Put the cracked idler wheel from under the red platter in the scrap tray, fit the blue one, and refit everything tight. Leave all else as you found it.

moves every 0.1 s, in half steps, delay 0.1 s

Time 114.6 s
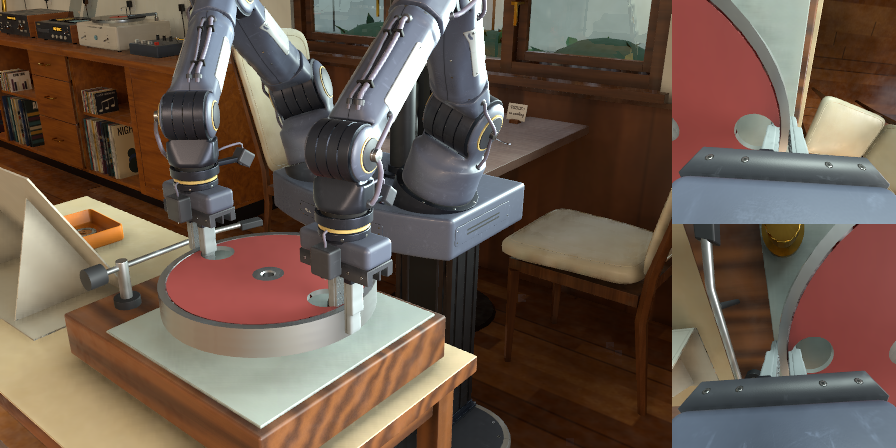C522 R446617494500600500574500432011e451522564 L499617446500600500574500432010e535513500

R502504504 L500504504
R501504502 L499502503
R501504502 L499502503
R501504502 L499504503
R500504500 L499504503
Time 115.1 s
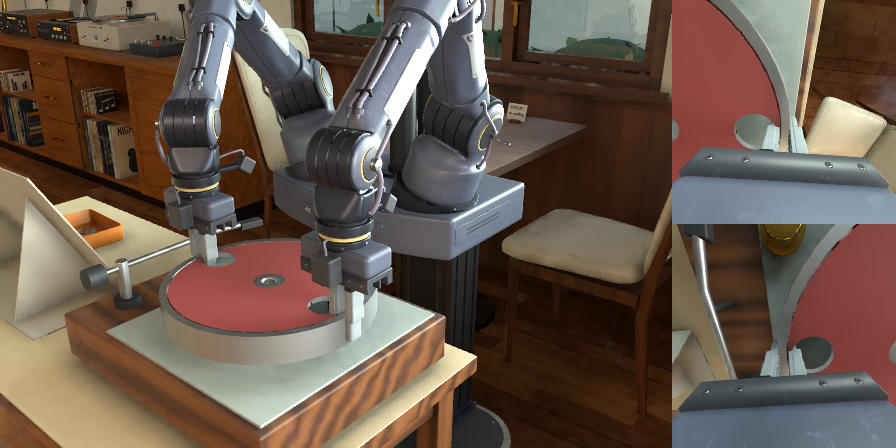C522 R447620495500600501574500432011e451523564 L499620446500600500574500432010e535514499

R500504500 L499504503
R501504502 L499504503
R501504502 L499504503
R501504502 L499502503
R500504500 L499502503
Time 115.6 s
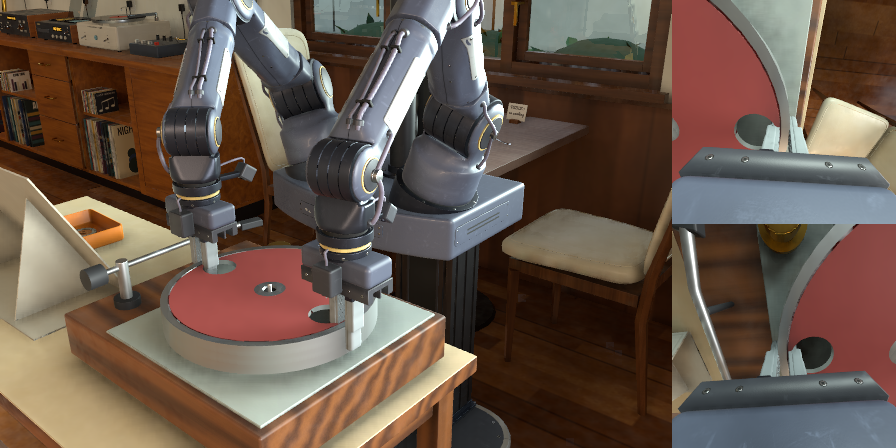C522 R447623495500600501574500432011e451524563 L499623446500600500574500432010e534515498

R501504502 L499502503
R501504502 L499504503
R501502502 L499502503
hold
hold
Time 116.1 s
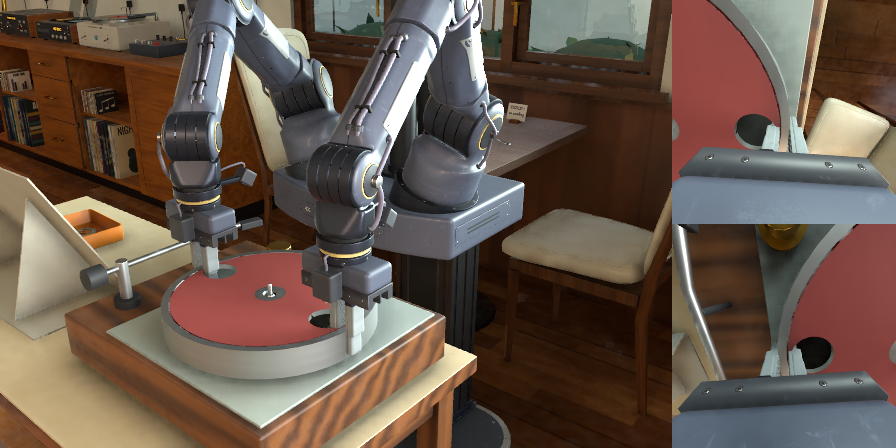C522 R447624495500600500574500432011e451525562 L499624446500600500574500432010e533516498

R499494503500500500500 L501494502
hold
hold
hold
L499492503
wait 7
R499498503500500500525 L499498503500500500525
hold
hold
